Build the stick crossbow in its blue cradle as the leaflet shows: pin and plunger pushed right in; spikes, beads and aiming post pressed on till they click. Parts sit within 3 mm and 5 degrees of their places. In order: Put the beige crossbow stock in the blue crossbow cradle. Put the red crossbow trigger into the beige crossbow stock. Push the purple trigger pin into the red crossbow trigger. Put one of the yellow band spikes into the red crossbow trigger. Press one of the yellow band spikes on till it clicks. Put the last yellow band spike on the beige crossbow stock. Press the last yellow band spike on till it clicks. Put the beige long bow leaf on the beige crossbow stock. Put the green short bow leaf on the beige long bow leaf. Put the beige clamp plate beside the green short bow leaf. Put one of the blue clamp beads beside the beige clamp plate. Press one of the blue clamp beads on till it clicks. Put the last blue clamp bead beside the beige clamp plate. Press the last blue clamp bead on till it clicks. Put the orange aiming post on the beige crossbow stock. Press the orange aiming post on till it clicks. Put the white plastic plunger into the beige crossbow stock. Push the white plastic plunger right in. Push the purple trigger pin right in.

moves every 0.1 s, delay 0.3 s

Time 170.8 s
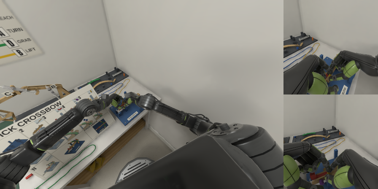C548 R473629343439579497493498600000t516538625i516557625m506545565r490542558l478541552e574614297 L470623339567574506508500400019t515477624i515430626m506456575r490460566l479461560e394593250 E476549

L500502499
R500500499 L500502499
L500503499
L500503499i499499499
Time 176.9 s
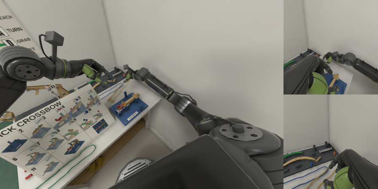C548 R469619393438578505497490599018t515524624i515569626m506544574r490540566l479539559e557601317 L462563331567574506508500400019t515477624i515429626m506457574r490460566l479461560e383564255 E476549

hold
hold
hold
R501499498
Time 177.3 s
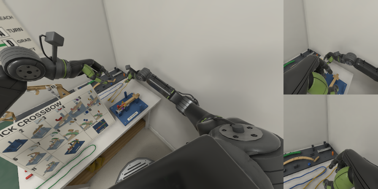C548 R471620394438578506497490599018t515524624i515569626m506544574r490540566l479539559e559600318 L462563331567574506508500400019t515477624i515429626m506457574r490460566l479461560e383564255 E476549

L501499498
hold
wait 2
B501499504
B506497514
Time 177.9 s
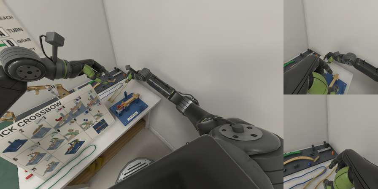C548 R471620394438578506497490599018t515524624i515569626m506544574r490540566l479539559e559600318 L462563331567574506508500400019t515477624i515429626m506457574r490460566l479461560e383564255 E476549

B512494529
B518491544
B522489557
B526488565
B528487569
